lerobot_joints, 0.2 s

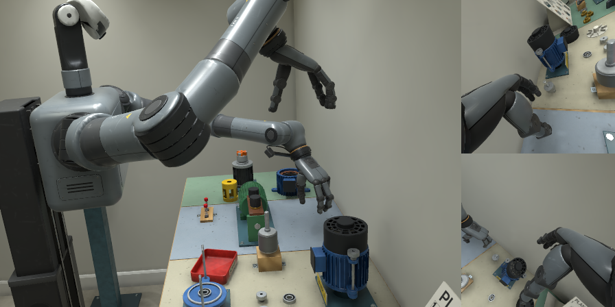R joints 79 75 -38 100 -100 94 -139, 542 -180 478, 0 0 -100, 100 0 0, 96, tips 17 -13 122, 29 106 123, 6 107 125, -18 107 121. L joints 57 42 -58 87 79 -54 -15, 641 42 132, 0 0 -100, -45 89 0, 64, tips 16 -7 124, 27 -87 125, 6 -87 125, -13 -40 66. Torso joints 755. Camera 260 -1090 668, 13 95 -30, 99 -15 -7
{"right_j1.pos": 79.1, "right_j2.pos": 75.0, "right_j3.pos": -37.9, "right_j4.pos": 100.4, "right_j5.pos": -100.5, "right_j6.pos": 94.4, "right_j7.pos": -138.9, "right_grip.pos": 100, "right_thumb_x.pos": 16.8, "right_thumb_y.pos": -12.7, "right_thumb_z.pos": 121.9, "right_index_x.pos": 29.1, "right_index_y.pos": 106.0, "right_index_z.pos": 123.5, "right_middle_x.pos": 5.6, "right_middle_y.pos": 107.0, "right_middle_z.pos": 124.6, "right_ring_x.pos": -18.0, "right_ring_y.pos": 106.8, "right_ring_z.pos": 121.1, "left_j1.pos": 57.2, "left_j2.pos": 41.6, "left_j3.pos": -57.5, "left_j4.pos": 86.5, "left_j5.pos": 79.0, "left_j6.pos": -54.0, "left_j7.pos": -15.5, "left_grip.pos": 66, "left_thumb_x.pos": 16.5, "left_thumb_y.pos": -6.8, "left_thumb_z.pos": 123.8, "left_index_x.pos": 27.2, "left_index_y.pos": -86.9, "left_index_z.pos": 124.9, "left_middle_x.pos": 5.6, "left_middle_y.pos": -86.9, "left_middle_z.pos": 125.0, "left_ring_x.pos": -13.1, "left_ring_y.pos": -40.0, "left_ring_z.pos": 66.5, "t1.pos": 754.7}

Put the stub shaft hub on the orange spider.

{"right_j1.pos": 79.1, "right_j2.pos": 75.0, "right_j3.pos": -37.9, "right_j4.pos": 100.4, "right_j5.pos": -100.5, "right_j6.pos": 94.3, "right_j7.pos": -138.9, "right_grip.pos": 100, "right_thumb_x.pos": 16.8, "right_thumb_y.pos": -12.7, "right_thumb_z.pos": 121.9, "right_index_x.pos": 29.1, "right_index_y.pos": 105.9, "right_index_z.pos": 123.5, "right_middle_x.pos": 5.6, "right_middle_y.pos": 107.0, "right_middle_z.pos": 124.6, "right_ring_x.pos": -18.0, "right_ring_y.pos": 106.8, "right_ring_z.pos": 121.1, "left_j1.pos": 61.3, "left_j2.pos": 32.4, "left_j3.pos": -58.6, "left_j4.pos": 76.6, "left_j5.pos": 81.0, "left_j6.pos": -55.1, "left_j7.pos": -21.6, "left_grip.pos": 67, "left_thumb_x.pos": 16.6, "left_thumb_y.pos": -6.1, "left_thumb_z.pos": 123.8, "left_index_x.pos": 27.3, "left_index_y.pos": -87.0, "left_index_z.pos": 124.9, "left_middle_x.pos": 5.6, "left_middle_y.pos": -87.1, "left_middle_z.pos": 125.0, "left_ring_x.pos": -13.1, "left_ring_y.pos": -40.0, "left_ring_z.pos": 66.6, "t1.pos": 754.5}
